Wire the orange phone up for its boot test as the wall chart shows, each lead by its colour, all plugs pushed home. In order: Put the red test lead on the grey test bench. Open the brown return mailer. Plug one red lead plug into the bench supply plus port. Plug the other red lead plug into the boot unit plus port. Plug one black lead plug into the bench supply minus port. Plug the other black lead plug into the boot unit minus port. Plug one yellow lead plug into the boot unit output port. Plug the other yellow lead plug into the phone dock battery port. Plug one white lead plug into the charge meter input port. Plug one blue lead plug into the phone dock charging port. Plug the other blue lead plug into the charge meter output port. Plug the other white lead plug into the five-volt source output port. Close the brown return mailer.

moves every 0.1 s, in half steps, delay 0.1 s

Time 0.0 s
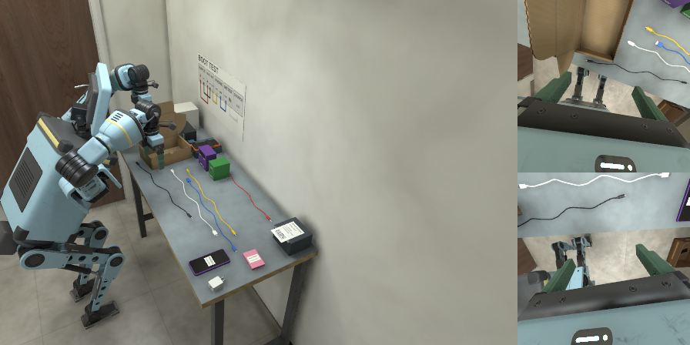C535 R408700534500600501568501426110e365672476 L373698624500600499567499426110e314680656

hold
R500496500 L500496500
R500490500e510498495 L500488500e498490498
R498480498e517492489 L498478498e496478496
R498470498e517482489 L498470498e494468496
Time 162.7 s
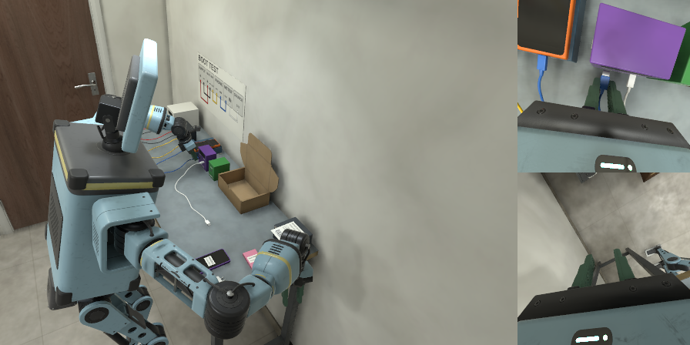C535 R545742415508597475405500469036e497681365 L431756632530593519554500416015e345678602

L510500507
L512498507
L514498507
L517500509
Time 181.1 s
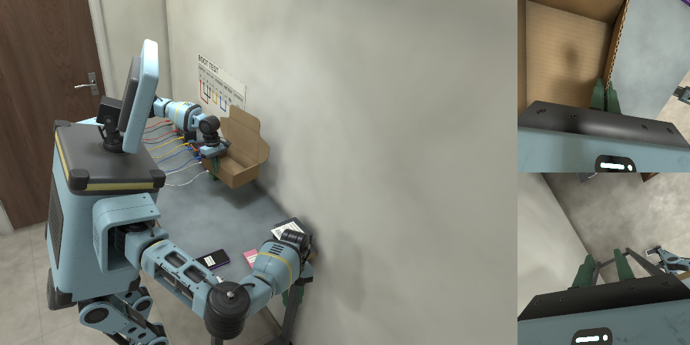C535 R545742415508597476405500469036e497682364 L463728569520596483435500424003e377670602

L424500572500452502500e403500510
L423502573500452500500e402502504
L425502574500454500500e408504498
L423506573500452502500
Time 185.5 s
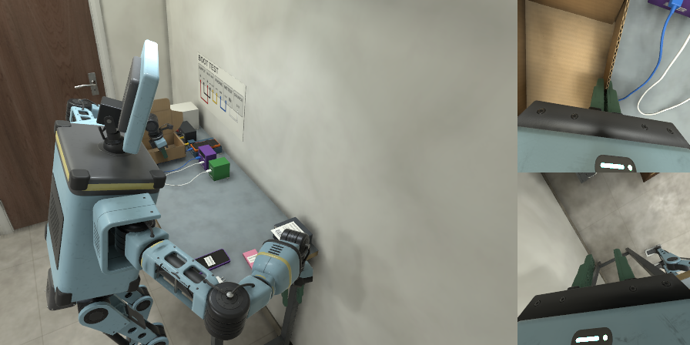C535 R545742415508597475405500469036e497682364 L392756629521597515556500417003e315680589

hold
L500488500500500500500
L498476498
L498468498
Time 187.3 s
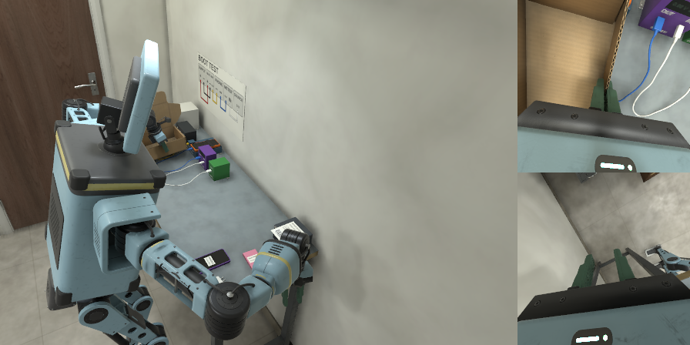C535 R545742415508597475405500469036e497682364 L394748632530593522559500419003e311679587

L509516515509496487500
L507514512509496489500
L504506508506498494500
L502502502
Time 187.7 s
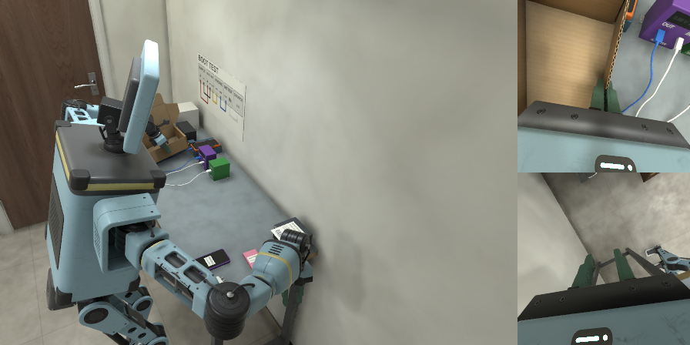C535 R545742415508597475405500469036e497682364 L396752635537588529561500421003e311679586

hold
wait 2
L500502500
L500506500
L500508498
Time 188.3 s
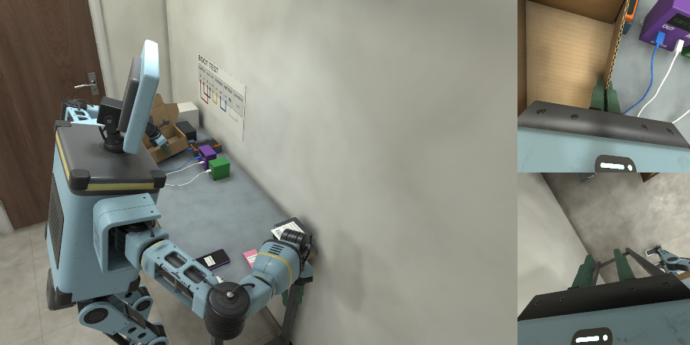C535 R545742415508597475405500469036e497682364 L396752635537588529561500421003e311679587

L500508498
L500508500500498498500
L500506500
L500502500502500500500
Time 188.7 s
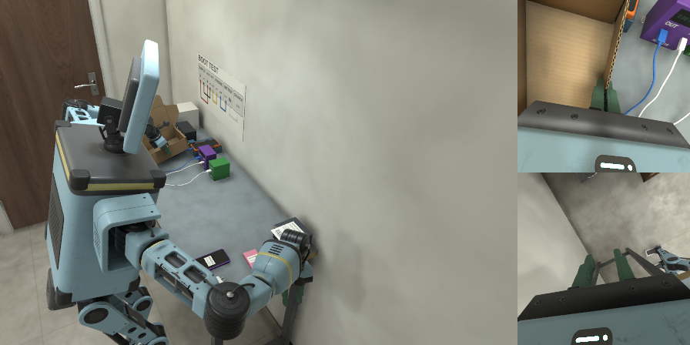C535 R545742415508597475405500469036e497682364 L396754635538588529562500421003e311679587

L500500500
hold
hold
L500500500500500500533
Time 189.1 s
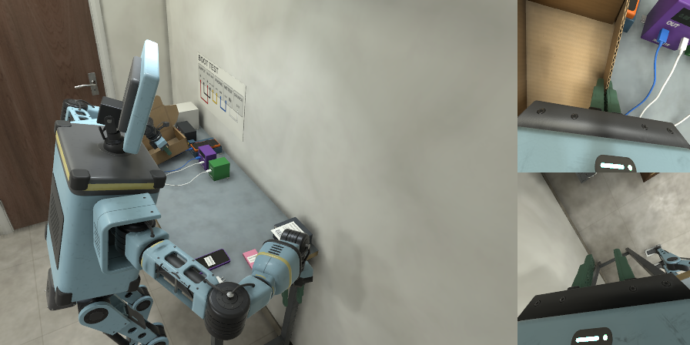C535 R545742415508597475405500469036e497682364 L396754635538588530562500421003e311679587

hold
hold
hold
hold
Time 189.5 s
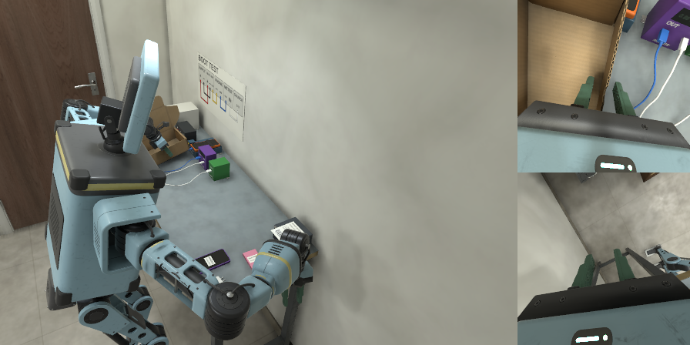C535 R545742415508597475405500469036e497682364 L396754635538588530562500421036e311679587

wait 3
L500488500
L500464500
L500440500
L498424500e483504487
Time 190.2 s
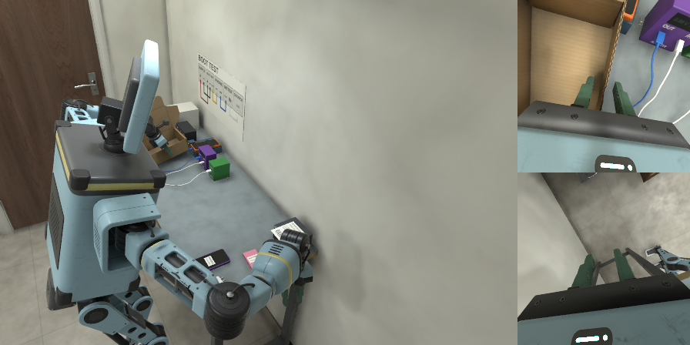C535 R545742415508597475405500469036e497682364 L396749635538588530562500421036e309679585

L502418492498500502500e491506491
L509418481498500504500
L518430463496500506500
L527442444494500508500
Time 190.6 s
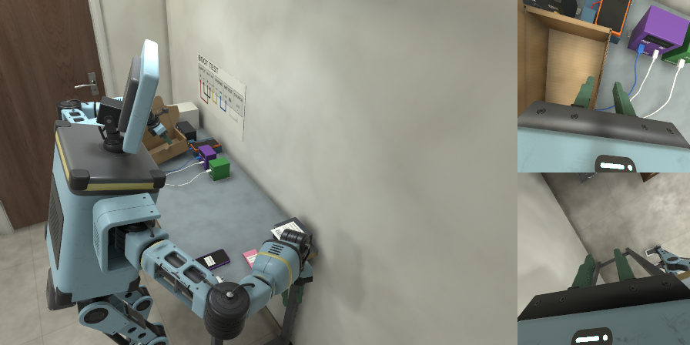C535 R545742415508597475405500469036e497682364 L397733633537588529561500421036e308679584

L532454432493500510500
L534460430493500510500
L534464432491500509500
L530468442492500508500
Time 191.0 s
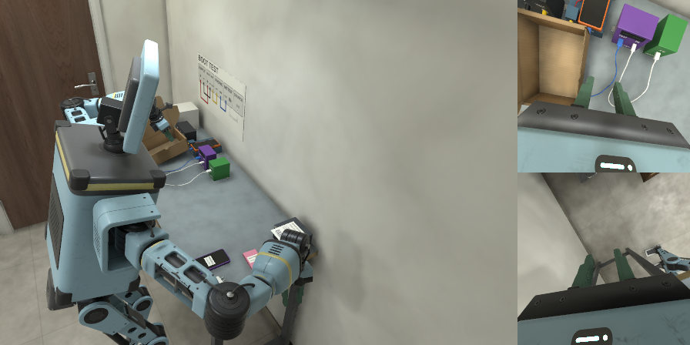C535 R545742415508597475405500469036e497682364 L405721617530592524561500421036e314678589

L521478459496500506500
L507492480
hold
hold
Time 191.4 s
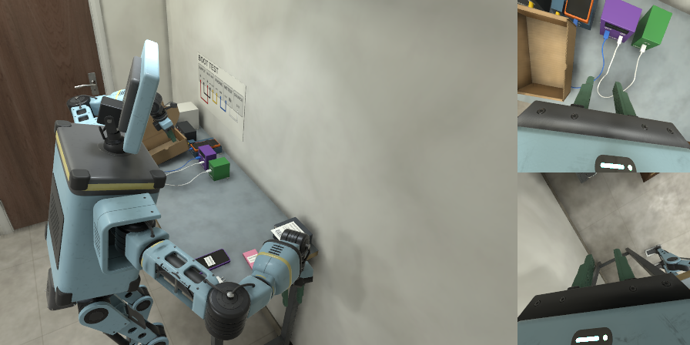C535 R545742415508597475405500469036e497682364 L408717610527594522562500421036e318677591

hold
hold
hold
hold
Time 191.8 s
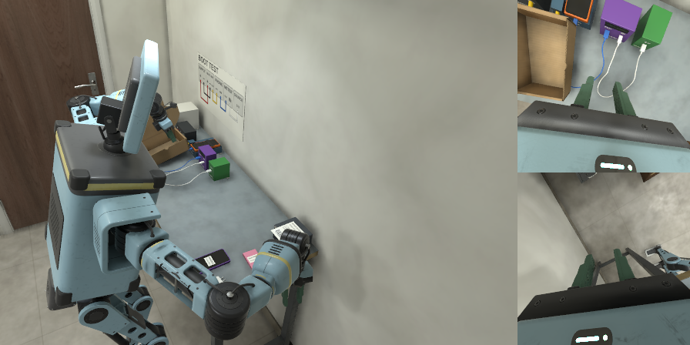C535 R545742415508597475405500469036e497682364 L408717610527594521562500421036e318677591

hold
hold
hold
hold
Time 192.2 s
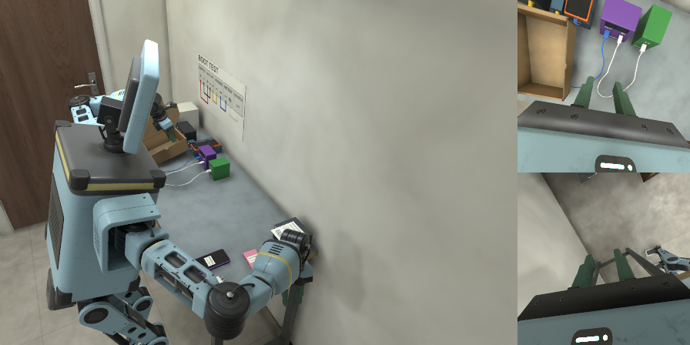C535 R545742415508597475405500469036e497682364 L408717610527594521562500421036e318677591

hold
hold
hold
hold
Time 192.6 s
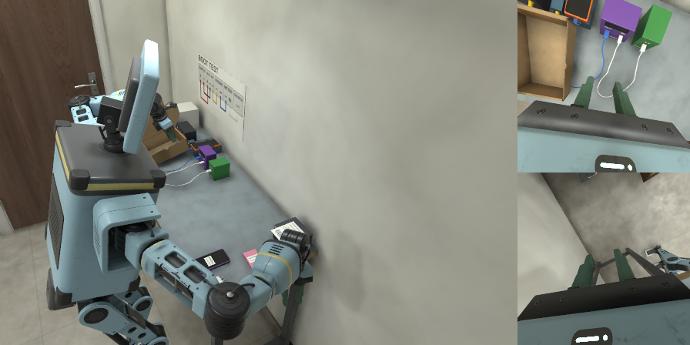C535 R545742415508597475405500469036e497682364 L408717610527594521562500421036e318677591

done
